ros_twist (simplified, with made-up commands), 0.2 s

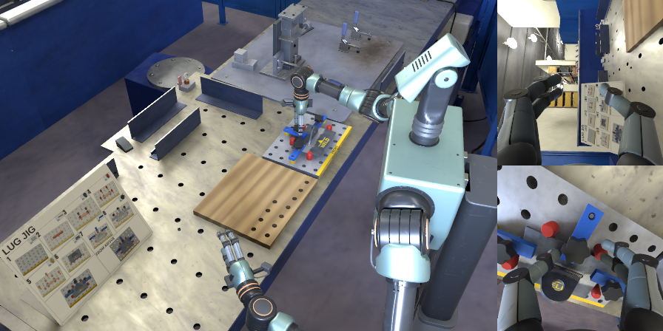R 465 -610 63, 0 0 -100, 29 -96 0, 62, tips 0 -40 145, 12 39 147, -12 39 146. L 500 199 256, 65 -76 2, 5 2 -100, 55, tips 0 37 145, 12 -35 146, -12 -35 146. Base. Camera 168 953 1283, 24 -70 -67, -96 -29 -3

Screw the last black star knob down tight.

right_twist: {linear: {x: 0.013, y: 0.014, z: 0.001}, angular: {x: 0.00, y: 0.00, z: 0.00}}
right_gripper: {position: 0.062}
right_thumb: {thumb_x: 0.000, thumb_y: 0.000, thumb_z: 0.000}
right_index: {index_x: 0.000, index_y: 0.000, index_z: 0.000}
right_middle: {middle_x: 0.000, middle_y: 0.000, middle_z: 0.000}
left_twist: {linear: {x: 0.004, y: 0.002, z: -0.002}, angular: {x: 0.00, y: 0.00, z: 0.00}}
left_gripper: {position: 0.056}
left_thumb: {thumb_x: 0.000, thumb_y: 0.000, thumb_z: 0.000}
left_index: {index_x: 0.000, index_y: 0.000, index_z: 0.000}
left_middle: {middle_x: 0.000, middle_y: 0.000, middle_z: 0.000}
cmd_vel: {linear: {x: 0.000, y: 0.000}, angular: {z: 0.00}}
